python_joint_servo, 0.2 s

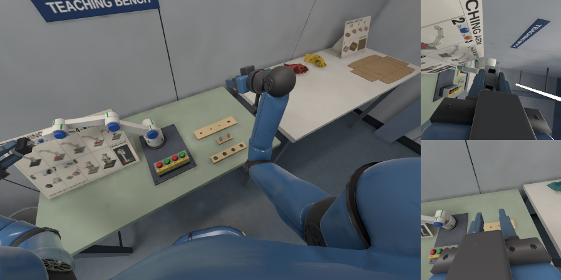R joints 7 37 134 21 -109 -8, 602 -199 1189, 85 24 -47, 30 -95 6, 36. L joints 63 41 69 95 -102 21, 511 589 1080, 76 -65 0, -1 0 100, 30. Torso joints 589. Base. Camera 103 -11 1507, 59 -12 -80, -19 -98 0
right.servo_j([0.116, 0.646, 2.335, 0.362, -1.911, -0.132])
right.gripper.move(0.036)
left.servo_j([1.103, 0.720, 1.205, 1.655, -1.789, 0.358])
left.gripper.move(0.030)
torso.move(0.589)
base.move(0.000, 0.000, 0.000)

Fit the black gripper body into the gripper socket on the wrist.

right.servo_j([0.119, 0.645, 2.334, 0.365, -1.910, -0.132])
left.servo_j([1.102, 0.718, 1.211, 1.655, -1.787, 0.361])
left.gripper.move(0.001)
base.move(-0.002, 0.014, -0.018)
